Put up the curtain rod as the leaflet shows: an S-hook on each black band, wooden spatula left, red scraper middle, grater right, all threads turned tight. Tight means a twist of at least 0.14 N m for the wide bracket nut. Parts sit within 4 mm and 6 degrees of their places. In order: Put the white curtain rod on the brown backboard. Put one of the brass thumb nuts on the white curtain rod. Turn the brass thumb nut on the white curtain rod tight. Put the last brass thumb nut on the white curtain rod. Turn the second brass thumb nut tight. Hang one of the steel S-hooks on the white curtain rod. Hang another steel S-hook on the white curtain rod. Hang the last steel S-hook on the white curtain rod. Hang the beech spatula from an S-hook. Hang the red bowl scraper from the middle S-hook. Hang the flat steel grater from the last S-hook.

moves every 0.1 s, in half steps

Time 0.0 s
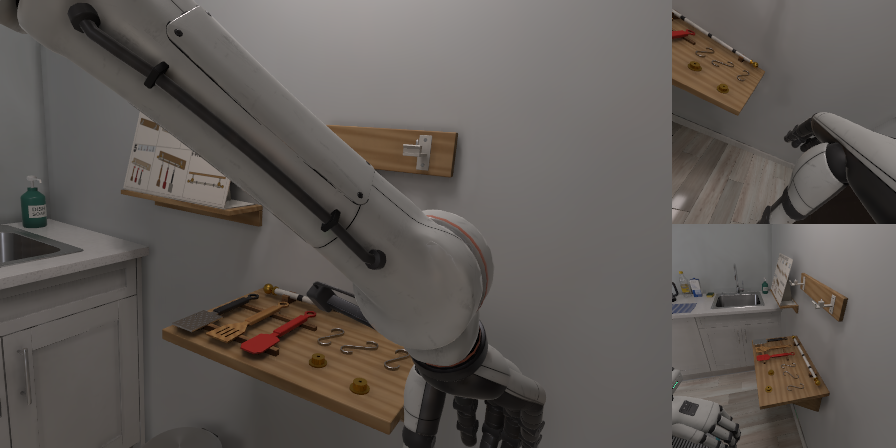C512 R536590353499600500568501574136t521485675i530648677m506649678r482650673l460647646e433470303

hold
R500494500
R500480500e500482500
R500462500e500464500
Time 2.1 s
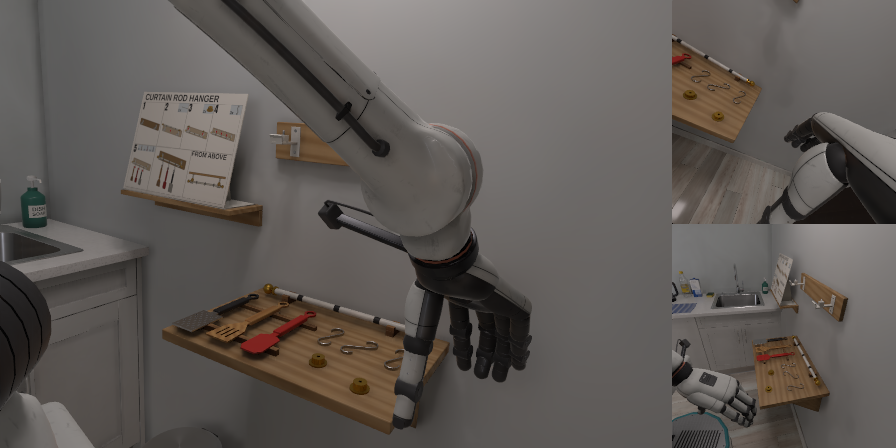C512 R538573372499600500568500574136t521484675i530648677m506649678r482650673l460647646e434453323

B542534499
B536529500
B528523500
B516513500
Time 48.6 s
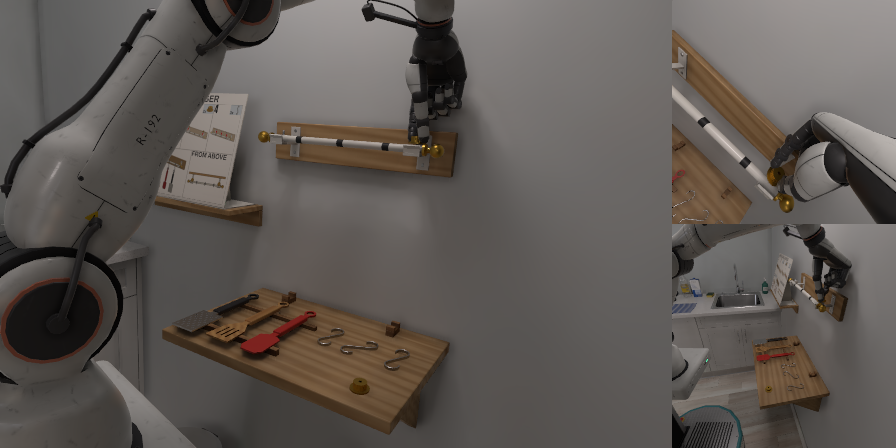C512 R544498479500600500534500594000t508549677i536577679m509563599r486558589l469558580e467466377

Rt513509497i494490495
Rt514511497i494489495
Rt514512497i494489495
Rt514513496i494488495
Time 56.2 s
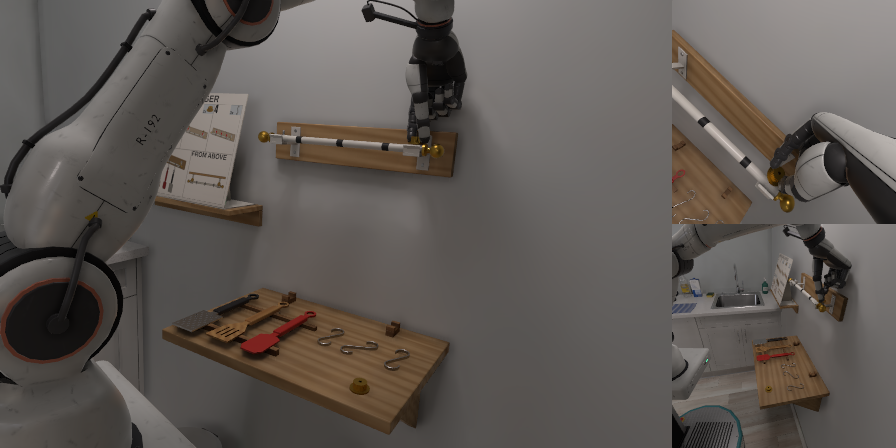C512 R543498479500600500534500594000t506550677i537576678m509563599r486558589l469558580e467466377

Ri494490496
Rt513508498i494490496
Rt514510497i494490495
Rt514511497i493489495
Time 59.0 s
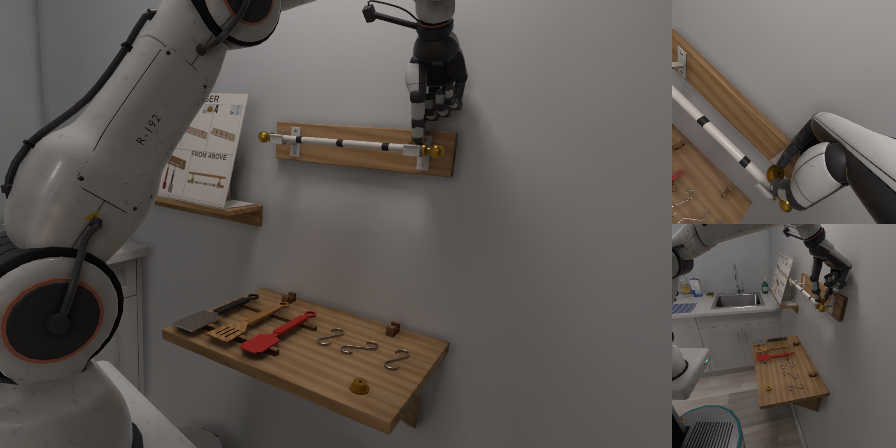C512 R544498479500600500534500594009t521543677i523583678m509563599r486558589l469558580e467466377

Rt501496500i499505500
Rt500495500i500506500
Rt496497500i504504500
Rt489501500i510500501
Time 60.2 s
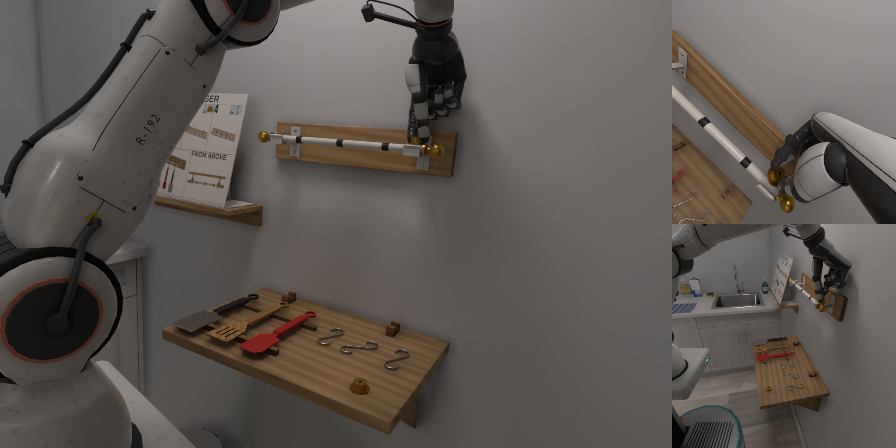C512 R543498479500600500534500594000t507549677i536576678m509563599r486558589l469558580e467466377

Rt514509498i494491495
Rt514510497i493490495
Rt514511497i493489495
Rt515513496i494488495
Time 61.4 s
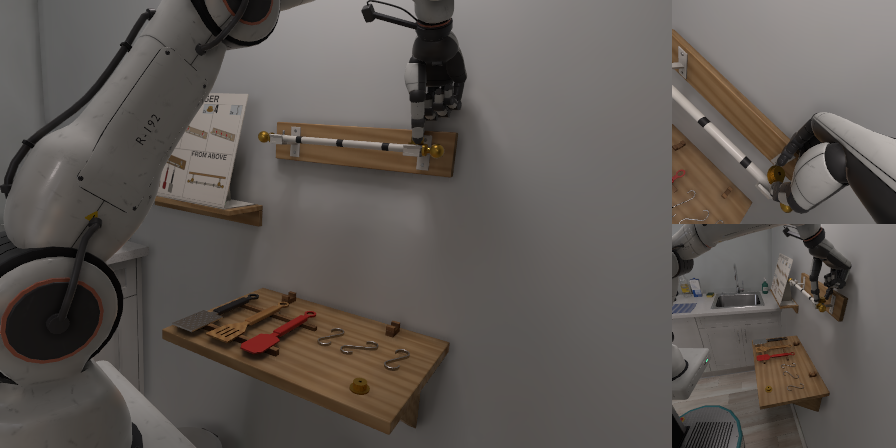C512 R543498479500600500534500594016t515538677i528588679m509563599r486558589l469558580e467466377

Rt484508500i515492500
Rt490509500i510491500
Rt499510499i501490498
Rt508514498i494487496
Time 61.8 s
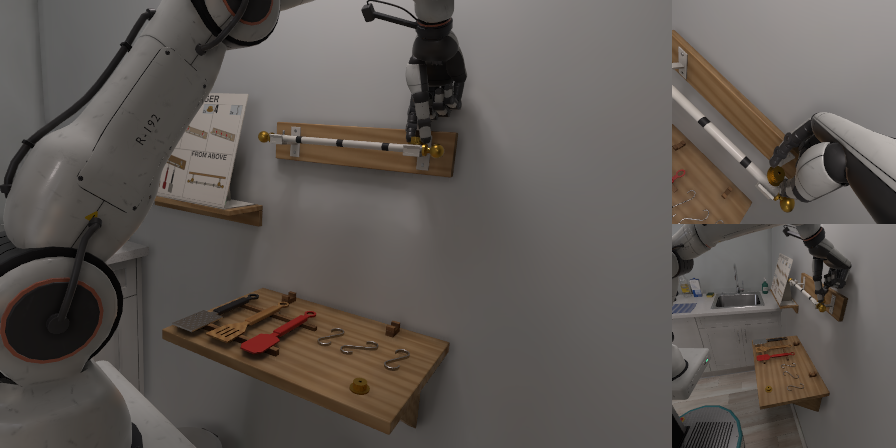C512 R543498479500600499534500594000t504548677i539577678m509563599r486558589l469558580e467466377

Rt512516497i492485495
Rt513509500i494489497
Rt513509499i494490496
Rt514509498i494490495
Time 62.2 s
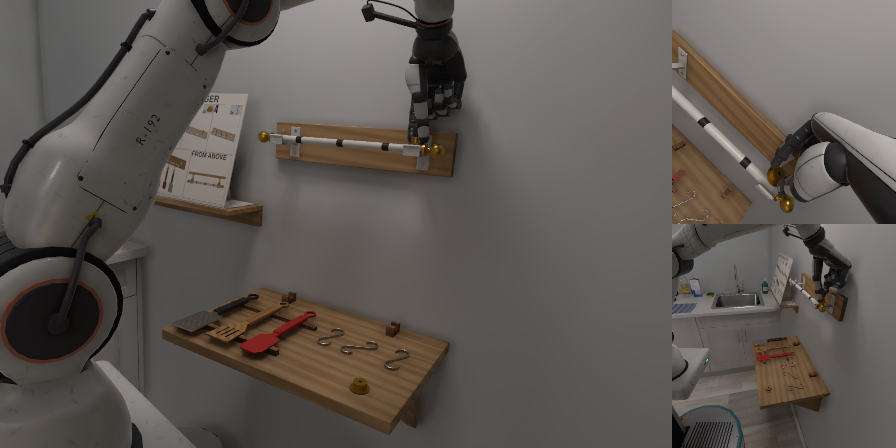C512 R543498479500600500534500594002t507547678i536578679m509563599r486558589l469558580e467466377

Rt514511497i493489495
Rt514512497i493488495
Rt513513496i494488495
Rt512515495i495487494
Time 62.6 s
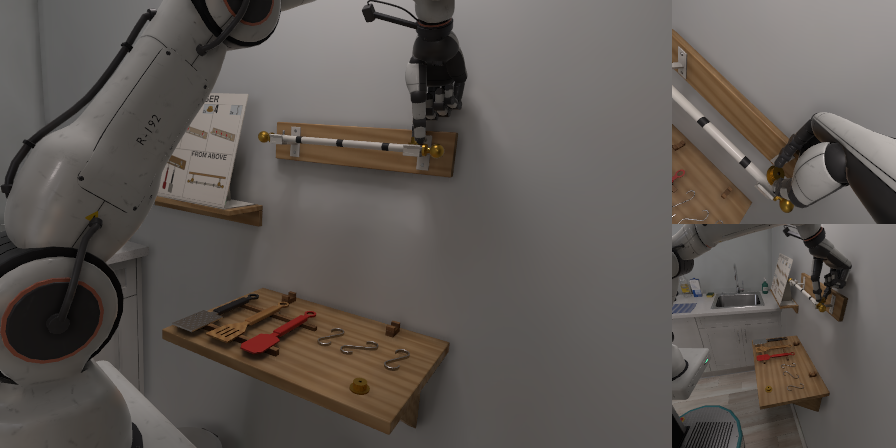C512 R544498479500600500534500594007t516544677i528582679m509563599r486558589l469558580e467466377

Rt511516495i496486495
hold
Rt502499499i498502500
Rt500495500i500505500
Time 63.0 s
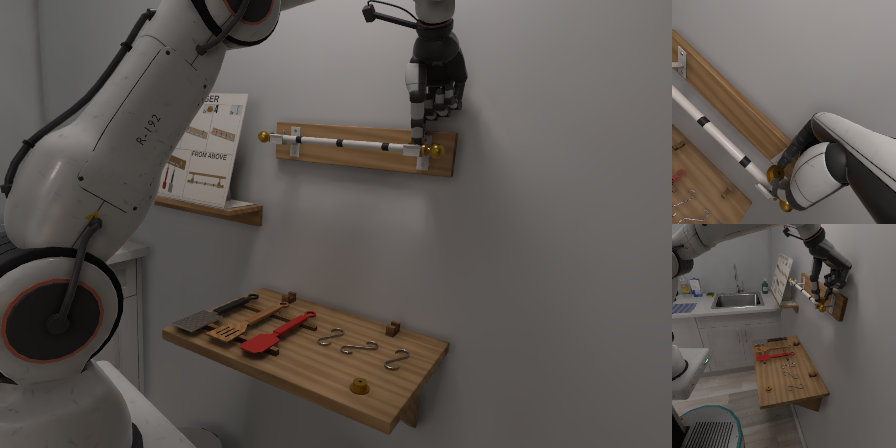C512 R544498479500600500534500594011t521541677i522584679m509563599r486558589l469558580e467466377

Rt499495500i500506500
Rt495498500i505503500
Rt488502500i511499500
Rt484507500i515494500
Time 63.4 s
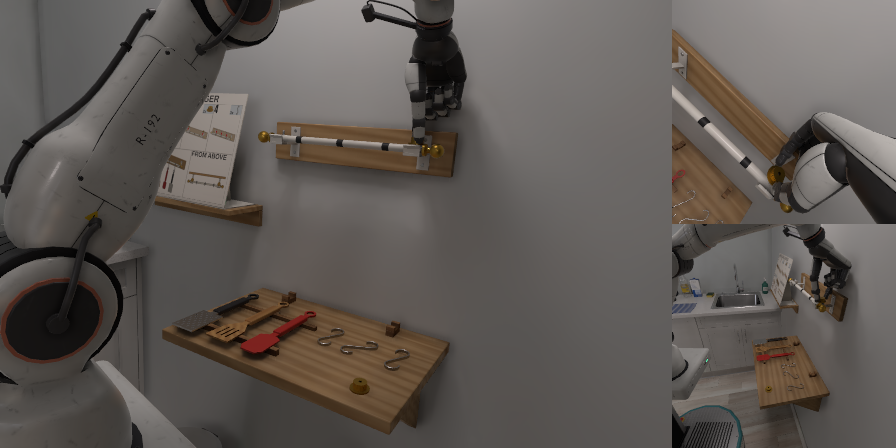C512 R543498479500600500534500594014t512540677i531587679m509563599r486558589l469558580e467466377

Rt486509500i513492500
Rt495509499i505491499
Rt505512499i496488497
Rt512515498i492485495
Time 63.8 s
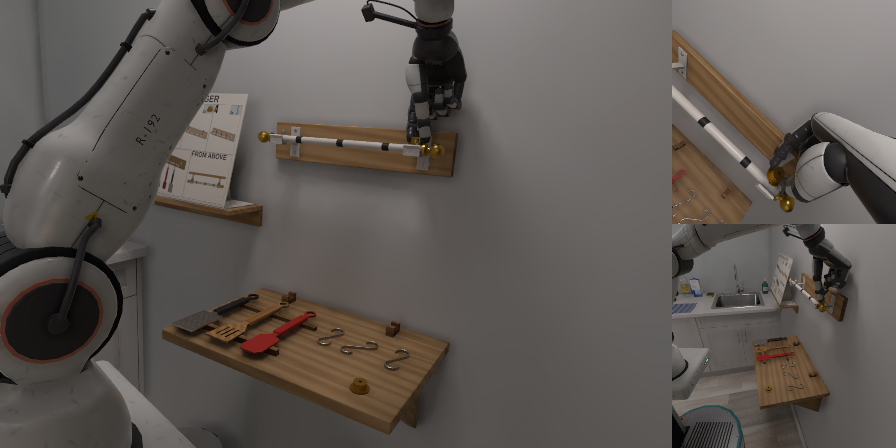C512 R543498479500600500534500594000t505550677i538576678m509563599r486558589l469558580e467466377

Rt514509500i494489497
Rt513508499i495490497
Rt513508499i494490496
Rt513509498i493490495
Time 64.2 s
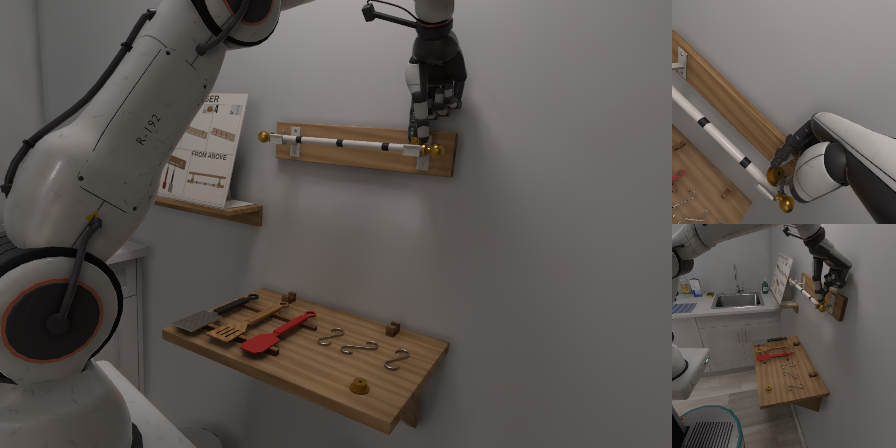C512 R544498479500600500534500594001t508548677i535577679m509563599r486558589l469558580e467466377

Rt514510497i493490495
Rt515512496i494489494
Rt515513496i495488495
Rt514515496i495487495
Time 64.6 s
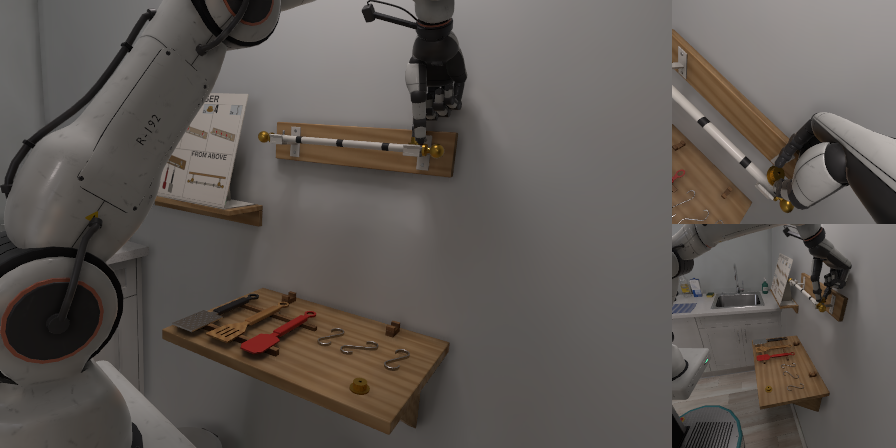C512 R544498479500600500534500594007t514544677i528581678m509563599r486558589l469558580e467466377

Rt513516495
Rt505500500i496502500
Rt503497499i499504500
Rt501496500i500505500
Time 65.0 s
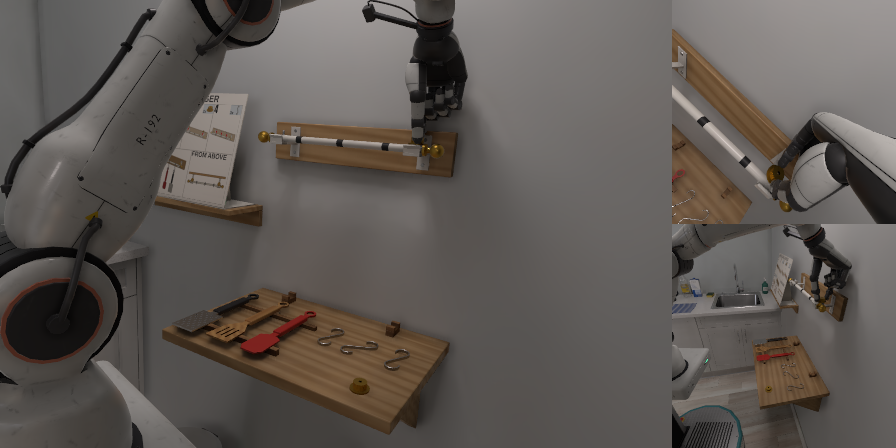C512 R544498479500600500534500594013t521540677i522586679m509563599r486558589l469558580e467466377

Rt498497500i503503500
Rt491500500i509500500
Rt485505500i514496500
Rt485509500i514492500
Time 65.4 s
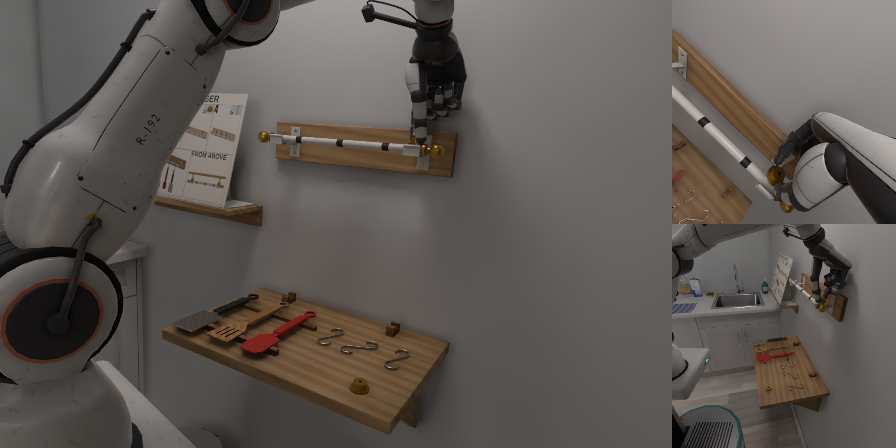C512 R543498479500600500534500594012t508541677i535585679m509563599r486558589l469558580e467466377

Rt491509500i508492500
Rt501511499i499490498
Rt509514498i493486496
Rt512516498i492485495
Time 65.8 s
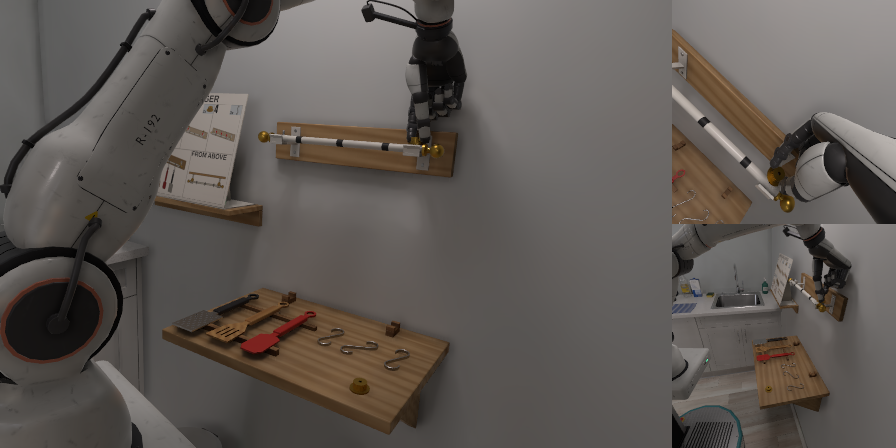C512 R543498479500600500534500594000t505550677i537576678m509563599r486558589l469558580e467466377

Rt513509499i494489496
Rt514509499
Rt514509498i494490495
Rt514511497i494489495
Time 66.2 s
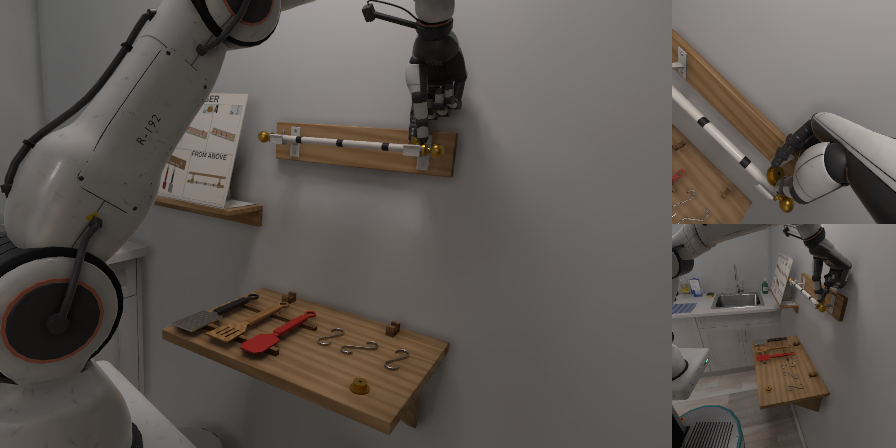C512 R544498479500600500534500594003t510547677i534579679m509563599r486558589l469558580e467466377

Rt514512496i493488494
Rt513513496i493488495
Rt512514495
Rt511516495i496486495
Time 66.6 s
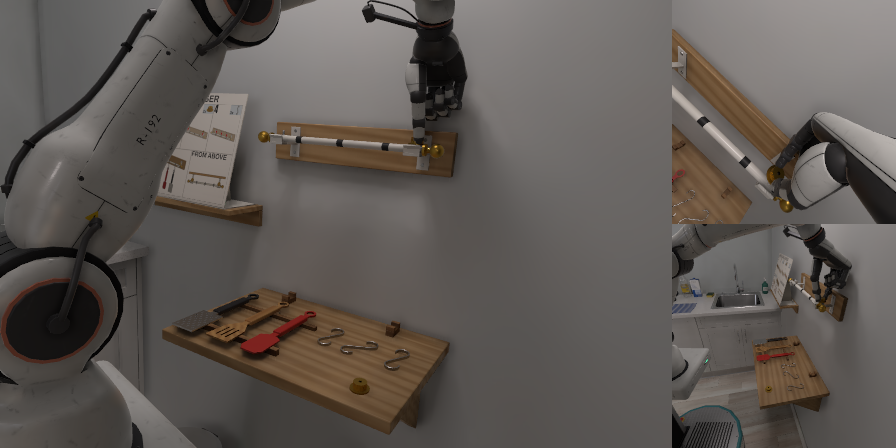C512 R544498479500600500534500594008t518543677i526582679m509563599r486558589l469558580e467466377

hold
Rt502498500i498503500
Rt500495500i500506500
Rt499495500i501506500
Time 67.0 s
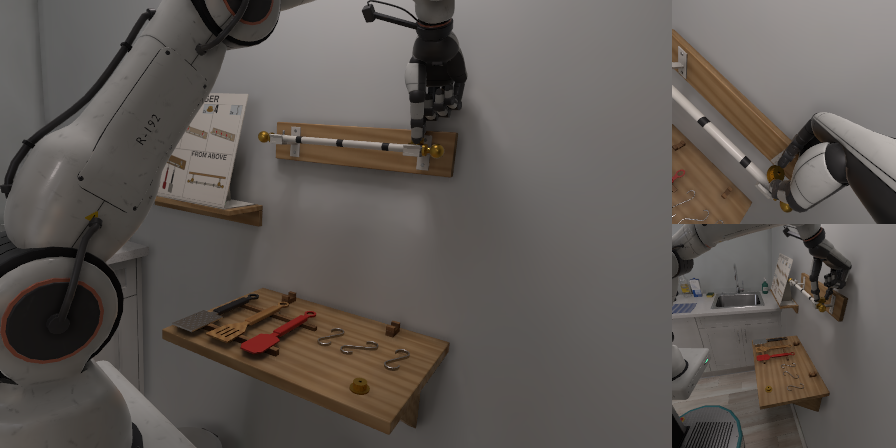C512 R544498479500600500534500594014t521539677i523586678m509563599r486558589l469558580e467466377

Rt494498500i506503500
Rt487503500i512498500
Rt484508500i515493500
Rt488509500i511491500
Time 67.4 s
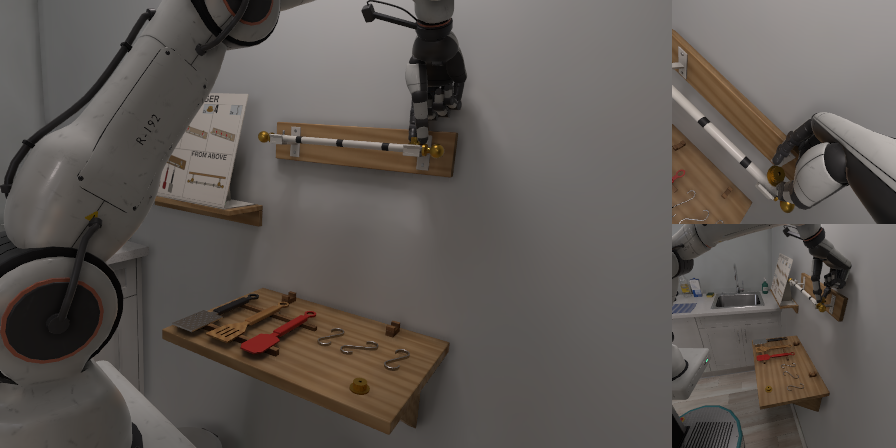C512 R543498479500600500534500594009t505543677i538583679m509563599r486558589l469558580e467466377

Rt497510499i503490499
Rt506513499i495487497
Rt512516498i492485495
Rt513509499i494490496
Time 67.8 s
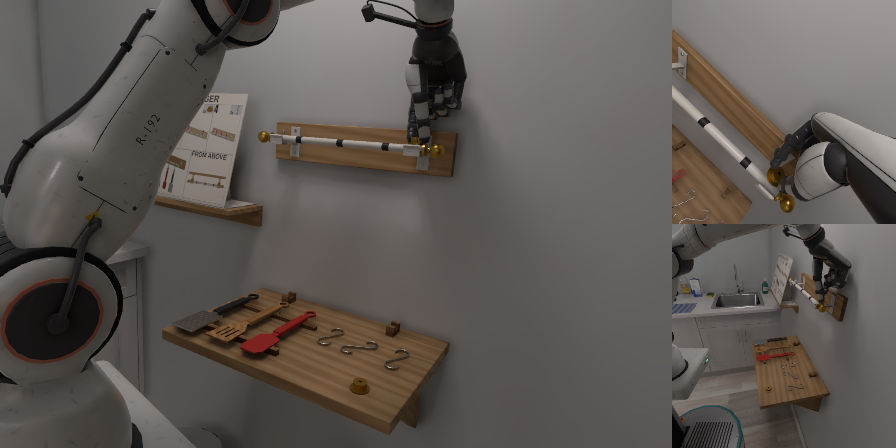C512 R543498479500600500534500594000t506550677i537575678m509563599r486558589l469558580e467466377

Rt513508499
Rt513508499i494490496
R499500497t514509498
Rt514510497i493490495
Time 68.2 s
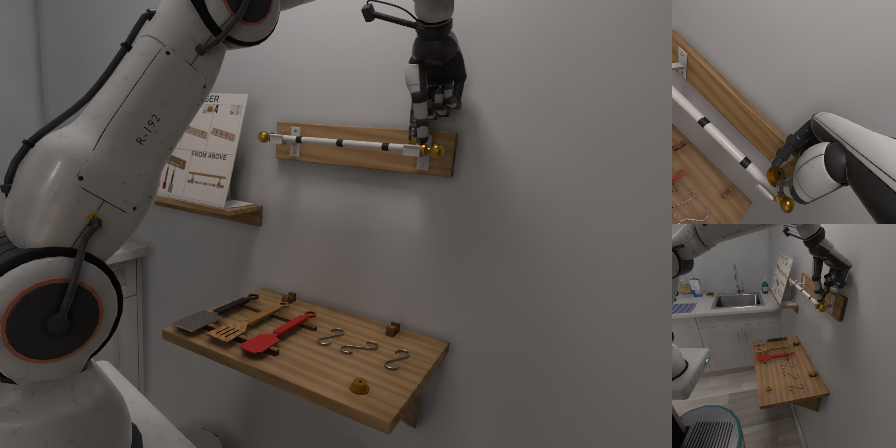C512 R543498479500600500534500594002t509547677i534578679m509563599r486558589l469558580e467466377

Rt515512496i493489494
Rt516513496i494488495
Ri496487495
Rt513516495i498486495
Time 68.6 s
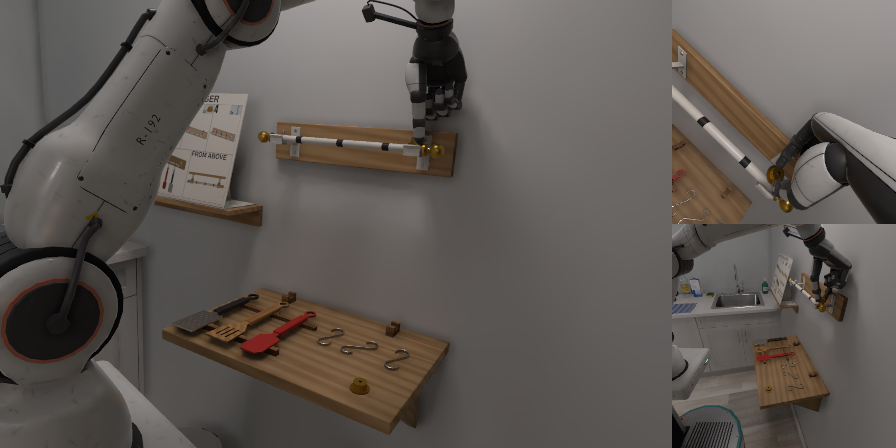C512 R544498479500600500534500594009t518543677i525583679m509563599r486558589l469558580e467466377

Rt505499500i497502500
Rt502497500i498504500
Rt500496500i499505500
Rt497497500i504503500
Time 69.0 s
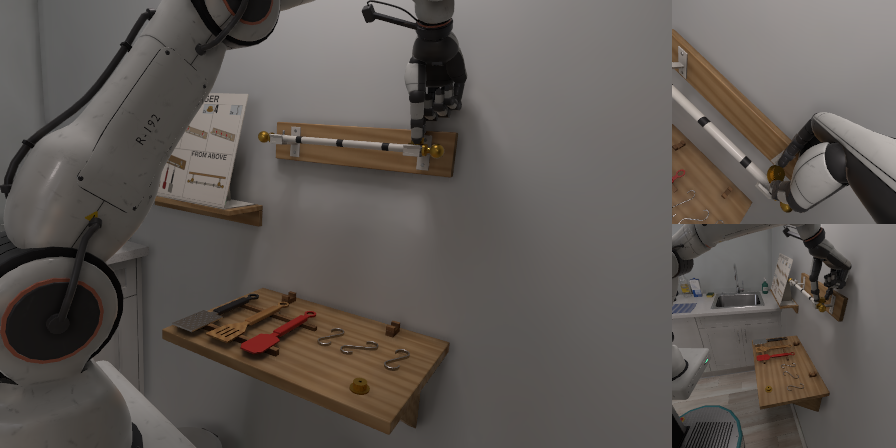C512 R543498479500600500534500594015t520539677i523587679m509563599r486558589l469558580e467466377

R499498497t490501500i510500500
Rt485506500i515495500
Rt485509500i513492500
Rt493509499i506491499
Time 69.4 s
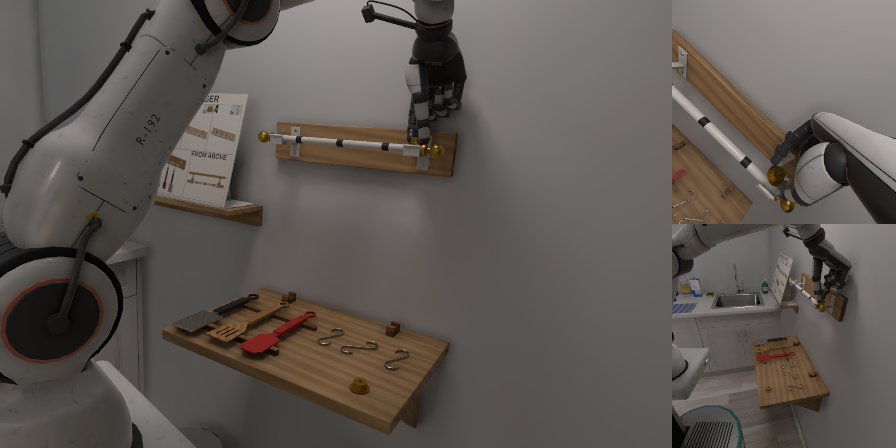C512 R543498479500600500534500594007t503544678i540582679m509563599r486558589l469558580e467466377

Rt503511499i498489498
Rt511515498i493485496
Rt512516498i492485495
Rt513509499i494490496
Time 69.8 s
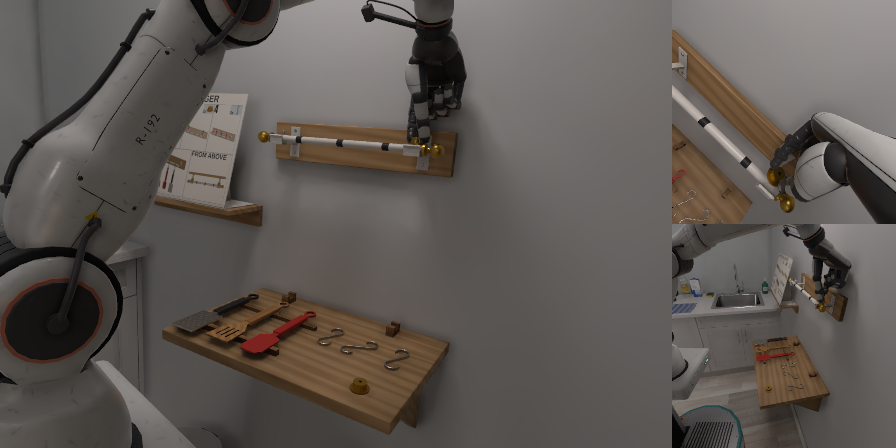C512 R543498479500600500534500594000t505549677i537576679m509563599r486558589l469558580e467466377

Rt514509499
Rt514510498i494490495
Rt513511497i493489495
Rt514512496i493488494
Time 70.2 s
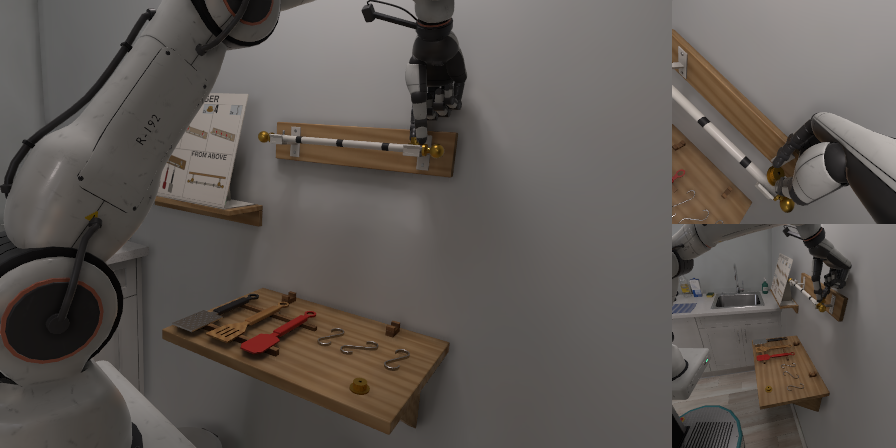C512 R544498479500600499534500594005t512545678i531580679m509563599r486558589l469558580e467466377

Rt513513495i494487494
Rt512515495i495487494
Rt511516495i497486495
hold
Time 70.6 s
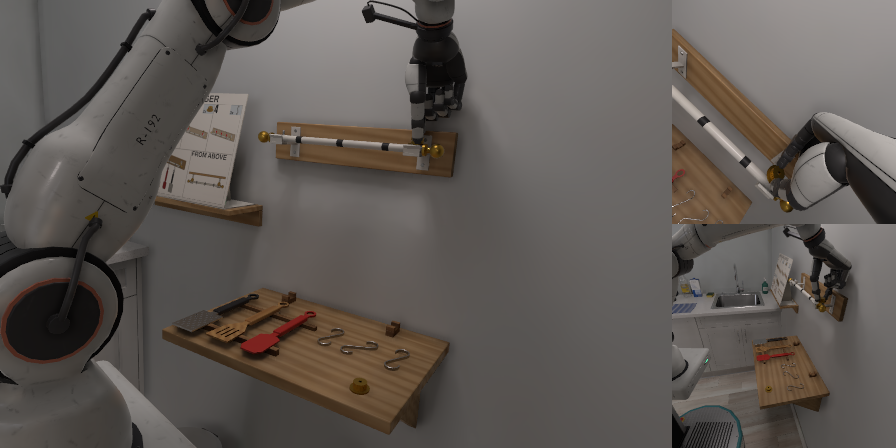C512 R544499479500600500534500594008t521543677i523583678m509563599r486558589l469558580e467466377

Rt501497500i498503500
Rt500495500i499506500
Rt498495500i501505500
Rt492499500i507502500
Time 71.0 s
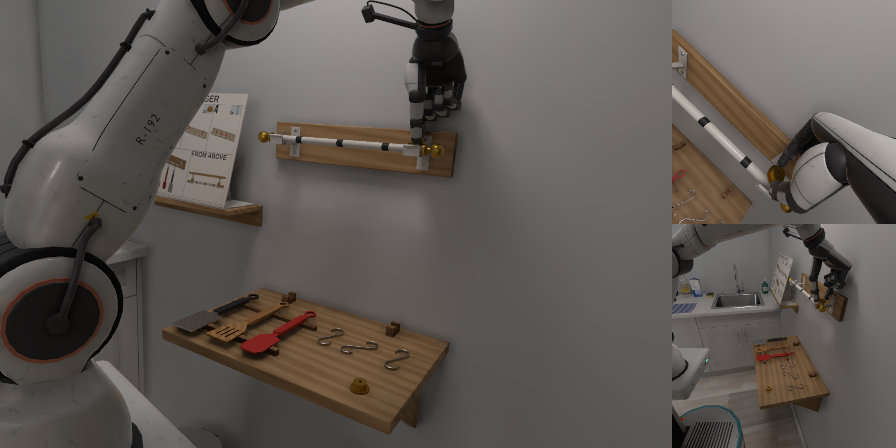C512 R543498479500600500534500594016t520538677i524588678m509563599r486558589l469558580e467466377

Rt486504500i514497500
Rt484508500i515493500
Rt490509500i510492500
Rt499510500i501490499
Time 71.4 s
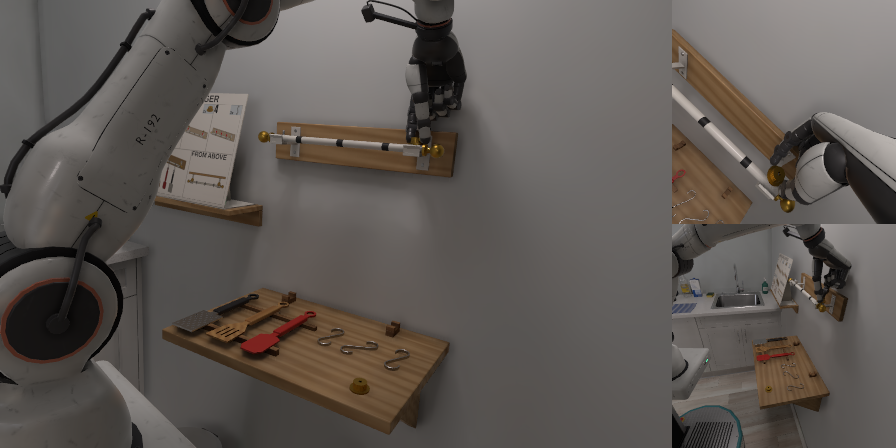C512 R543498479500600500534500594005t503545677i540580679m509563599r486558589l469558580e467466377

Rt508514499i494487497
Rt512516497i492485495
Rt513509499i494489497
Ri495490496
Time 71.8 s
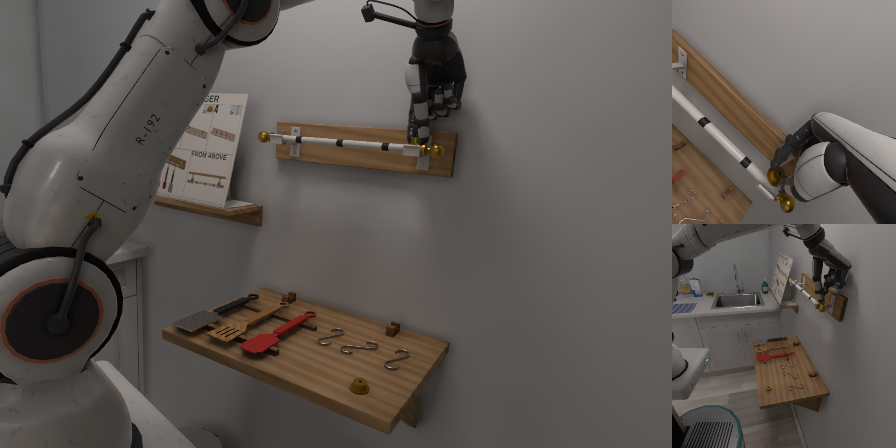C512 R543498479500600500534500594000t507549677i536576679m509563599r486558589l469558580e467466377

Rt513509498i494490495
Rt514510497i494490495
Rt515511497i493490495
Rt515512496i493489495
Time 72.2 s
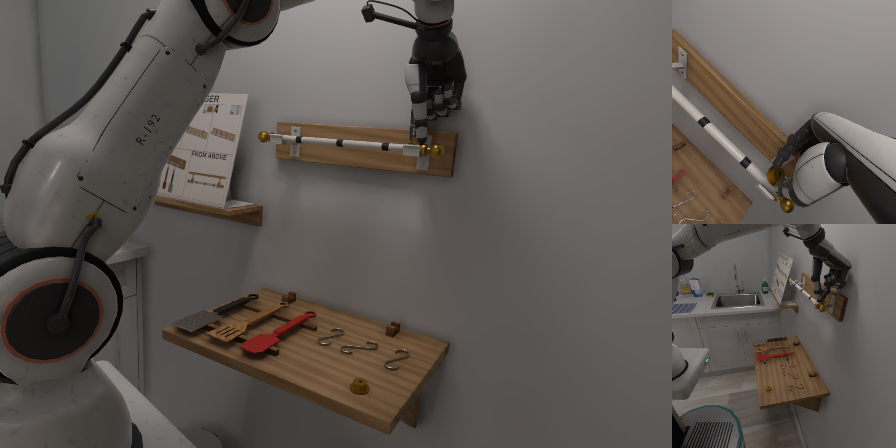C512 R543498479500600500534500594005t511545677i531580679m509563599r486558589l469558580e467466377

Rt515514496i494488495
Ri496486495
Rt512517495i498486495
Rt505499500i497503500
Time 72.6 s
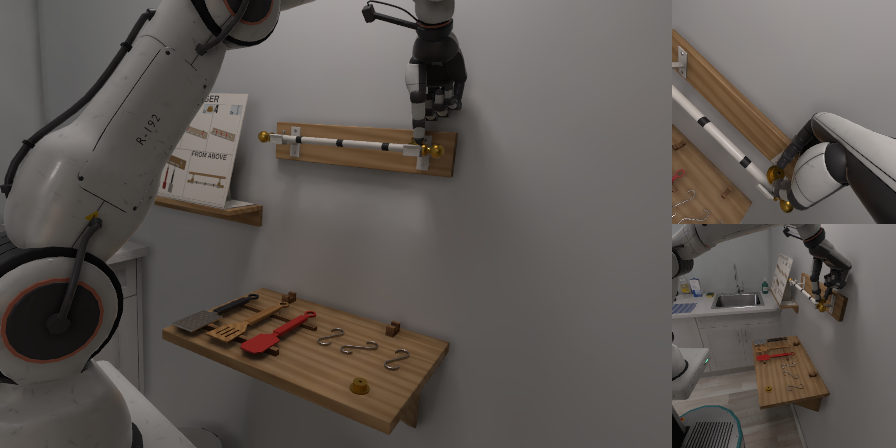C512 R544498479500600500534500594009t517542677i523582679m509563599r486558589l469558580e467466377

Rt505496500i499506500
Rt503495500
Rt496498500i505503500
Rt488502500i511499500
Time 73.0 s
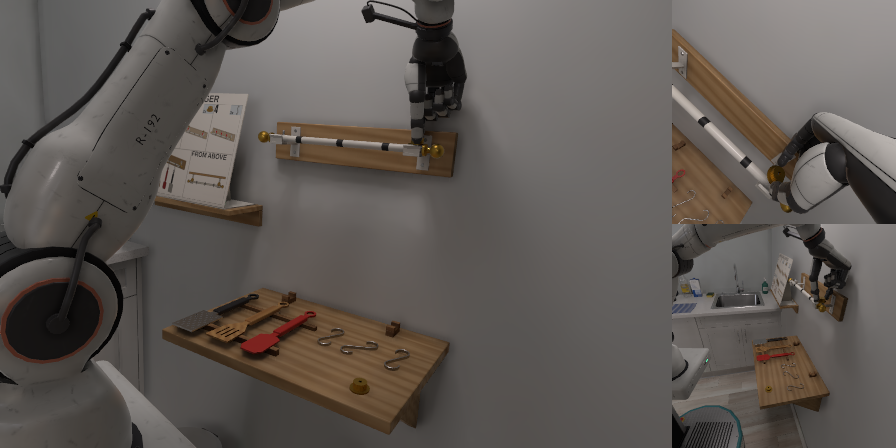C512 R543499479500600500534500594016t518538677i526588679m509563599r486558589l469558580e467466377

Rt484507500i515494500
Rt486509500i512492500
Rt496509499i505491499
Rt506512499i497488498
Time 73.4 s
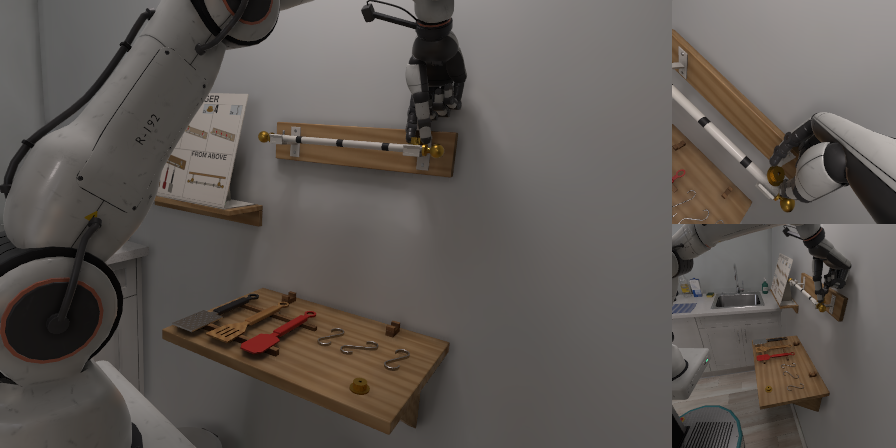C512 R543498479500600499534500594003t503547677i540578678m509563599r486558589l469558580e467466377

Rt512516498i493485496
Rt513510499i493489496
hold
Rt513509498i494490495
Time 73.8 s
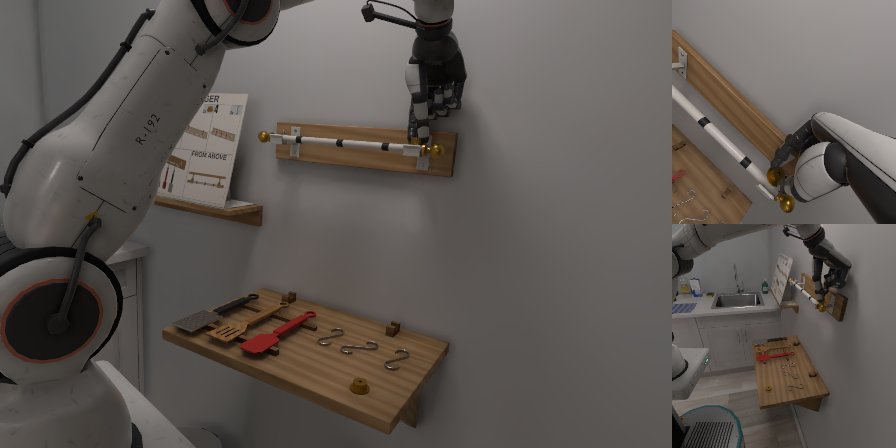C512 R543498479500600500534500594000t507549677i536576678m509563599r486558589l469558580e467466377

Rt514509498i494490496
Rt515509497i493490495
Rt516510497i493490495
Rt517511497i494489495
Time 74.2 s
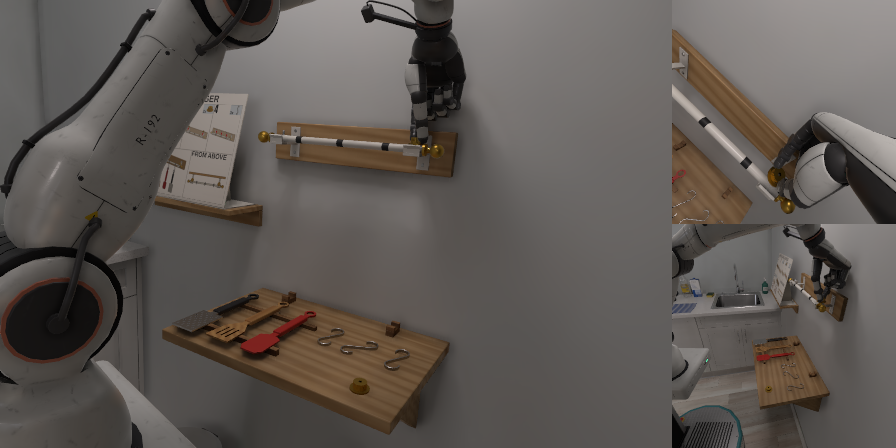C512 R543499479500600500533500594003t508547676i529579678m509563599r486558589l469558580e467466377

Rt518513497i495488495
hold
Rt513514497
Rt512507498i500493497
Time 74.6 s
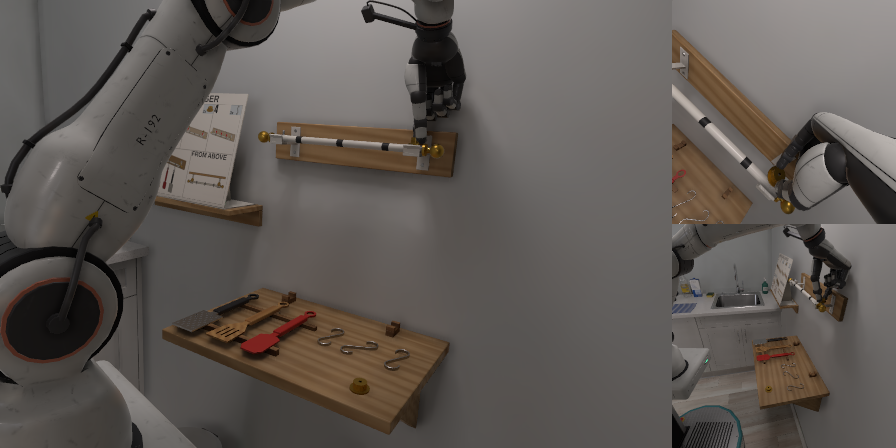C512 R543499479500600500533500594006t510544676i524581678m509563599r486558589l469558580e467466377

Rt511497500i499503500
Rt510493501i498507501
hold
hold
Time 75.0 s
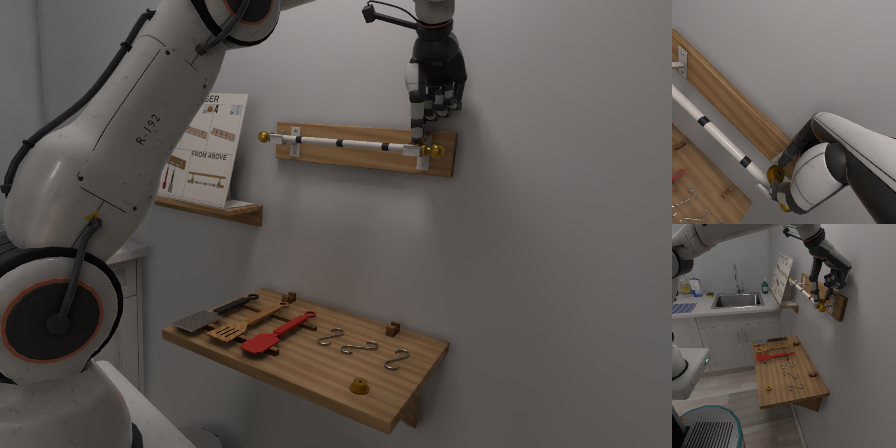C512 R544499479500600500534500594016t520538677i522588679m509563599r486558589l469558580e467466377

Rt501499500
hold
Rt500501500
Rt500503500i499504499m499500503r500499502l500499502
Rr499500503l500500502
Ri500497500m500498506r500499504l501498504
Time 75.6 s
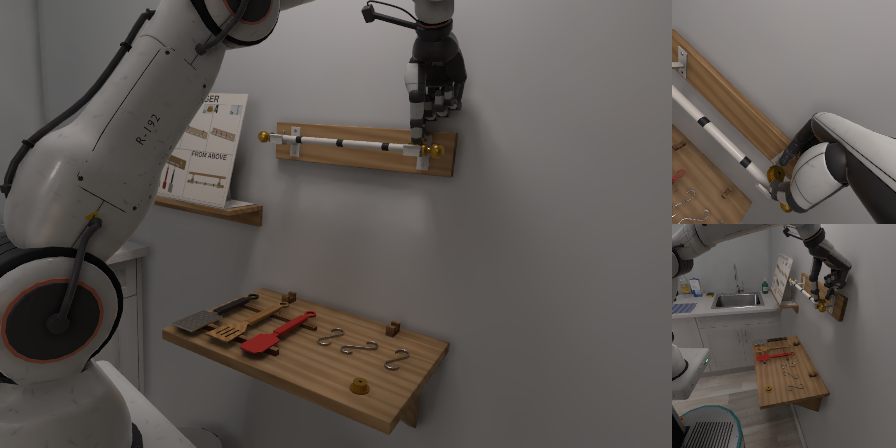C512 R544498479500600500534500594016t521540677i522590678m509563602r486558591l469557582e467466377

Rt500506500i500495500m500498504r500499503
Rt500501500i500494500
Ri501493500
Rt500504499i500497499
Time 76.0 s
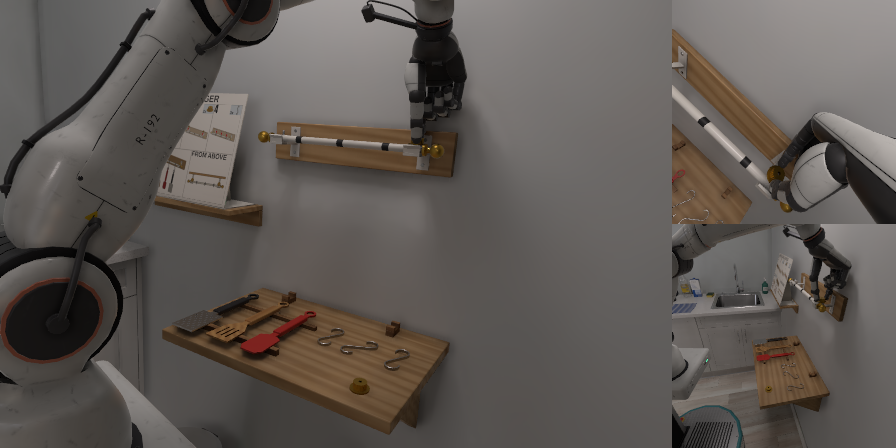C512 R544498479500600500534500594011t521540677i522584679m509562605r486557594l470555584e467466377

R499500497t501511498i501493497m500500498r500500498l500500499
Rt502517496i502488495m500499495r500500496l501500496
Rt502518495i503486495m500500495r500500496l501501496
Rm500500495r500500496l501501496
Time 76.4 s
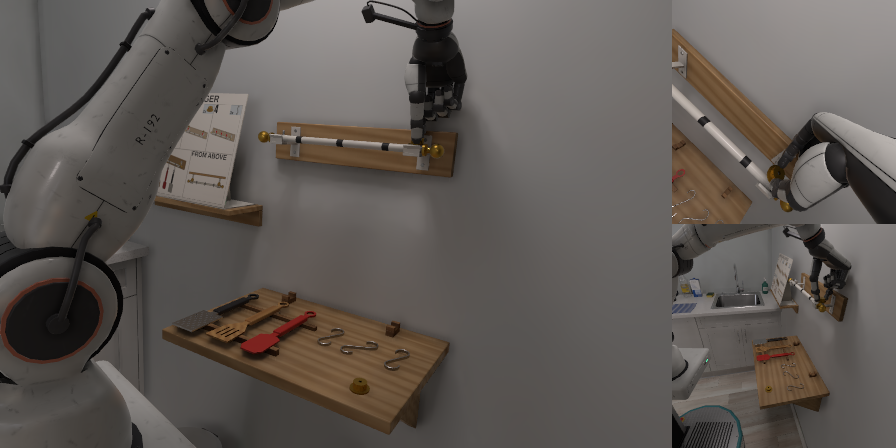C512 R544499479500600499534500594009t521543677i523584678m509562601r486557590l470556580e467466377

Rm500500495r500500496l501501496
Rm500500496r500501496
Rm500500496r500501496l500501497
Rm500500496r500501496l500501497
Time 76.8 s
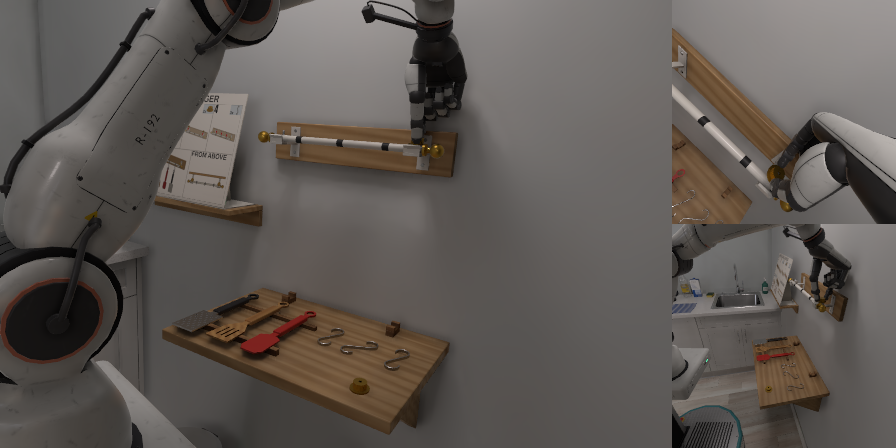C512 R544499479500600500534500594009t521543677i523584678m509562595r486557584l470557576e467466377

Ri501486495m500500496r499501496l500501497
Rm500500496r499501497l500501497
hold
Rm500502498r500502498l500501499
hold
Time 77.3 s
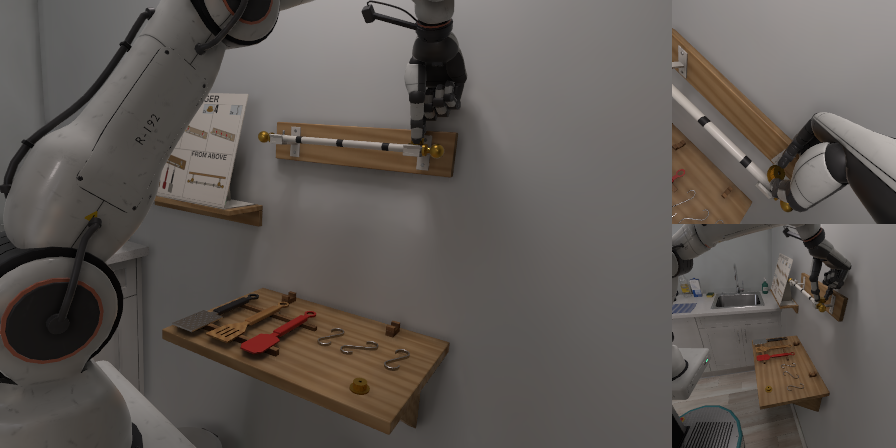C512 R544499479500600499534500594010t521543677i522584678m509564590r486560580l469559572e467466377

hold
Rm500500499r499502499
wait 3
Rt501512497i502488496m500500501r500500501l500500501
Rt500499500i500502500m500500503r500499502l500499502
Rt499495500i501505500m500499504r500499503l501499503
Rt494497500i506503500m500499504r500499503l501499503
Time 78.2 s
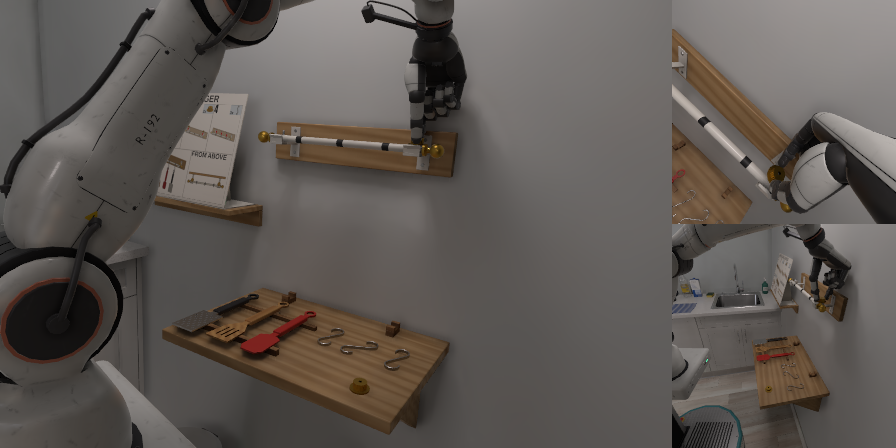C512 R543499479500600500534500594015t520539677i523587678m509563592r486560582l469558575e467466377

Rt488501500i512499500m500500503r500500503
Rt484507500i515494500m500500503r500500502l501500502
Rt487509500i512492500r500500502
Rt496510500i504491499m500500502l501500502
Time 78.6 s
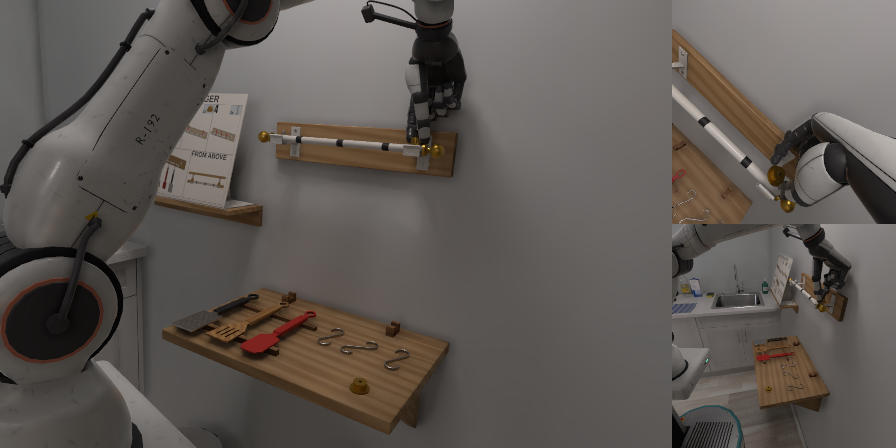C512 R543498479500600500534500594006t503545677i541581678m509563596r486560585l469558577e467466377

Rt506513499i496488497r500499501
Rt512516498i492485496m500500501r500499501
Rt514511499i493489497m500500501
Rt513509499r500500501l500500501
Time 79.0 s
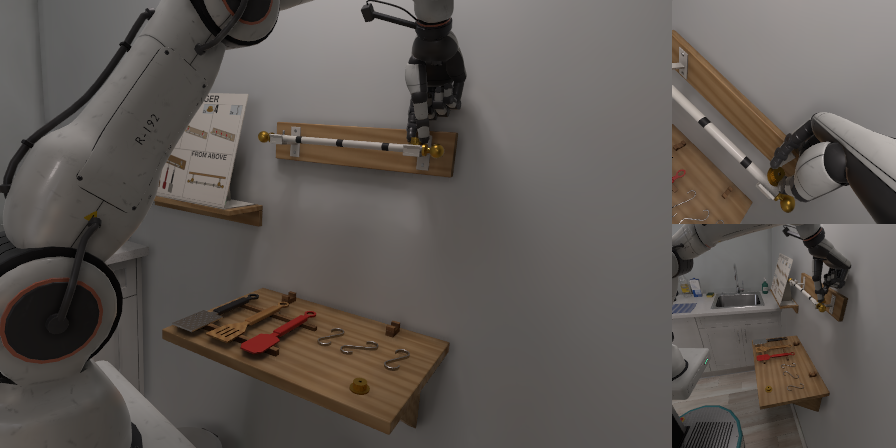C512 R543498479500600500534500594000t506549677i537576678m509563597r486559587l470558579e467466377

Rt514510498i494491495
Rt515510498i494491495m500500501
Rt516511497i493491495
Rt518512497i494490495
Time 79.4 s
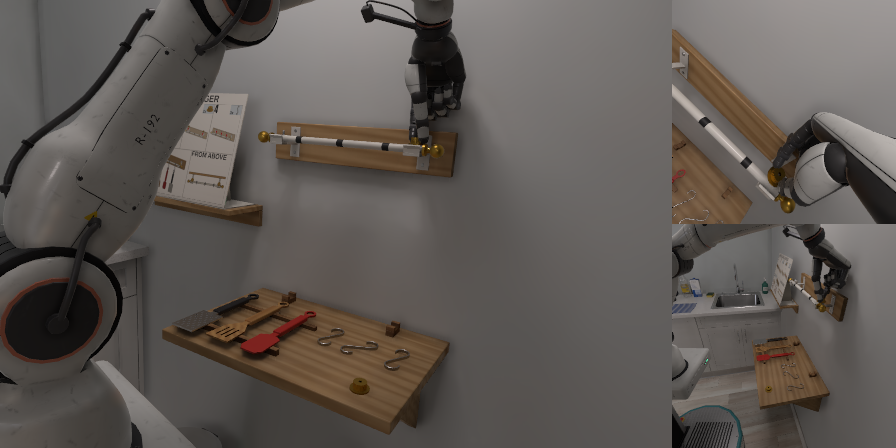C512 R544498479500600499533500594002t507547676i531580678m509563598r486559587l469558579e467466377

Rt518512496i494489495
Rt517513496i495488495
Rt517513496r500500501
Rt514512497
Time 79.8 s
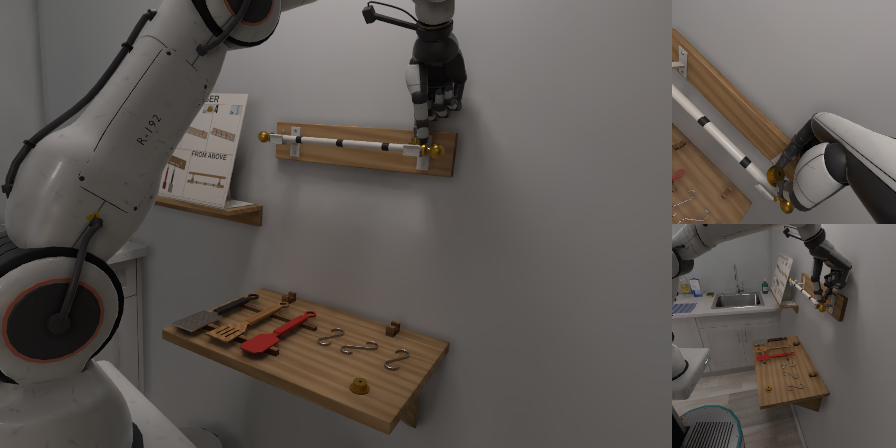C512 R544499479500600500533500594005t509546675i525581677m509563598r486559588l469558579e467466377

Rt513505499i499494497
Rt513495501i498504500
Rt512493502i499507501
hold
